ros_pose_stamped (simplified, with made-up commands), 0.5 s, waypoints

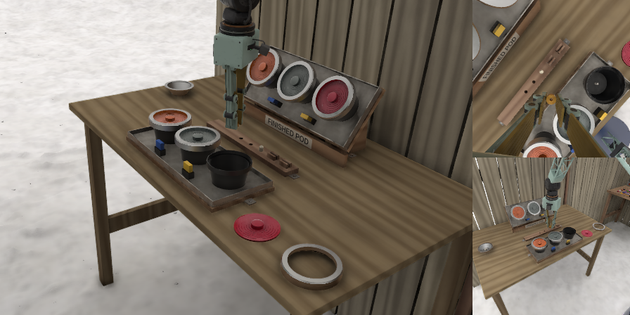R 890 -102 121, 2 0 -100, -86 -52 -2, 25. Base. Camera 106 -1147 679, 54 70 -46, 81 -59 5
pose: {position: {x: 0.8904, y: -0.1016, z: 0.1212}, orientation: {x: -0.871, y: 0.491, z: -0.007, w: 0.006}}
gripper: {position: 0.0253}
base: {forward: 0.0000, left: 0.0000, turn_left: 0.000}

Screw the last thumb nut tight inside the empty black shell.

pose: {position: {x: 0.7876, y: -0.2269, z: 0.1193}, orientation: {x: -0.968, y: 0.252, z: -0.001, w: 0.002}}
gripper: {position: 0.0173}
base: {forward: -0.0001, left: 0.0000, turn_left: 0.000}
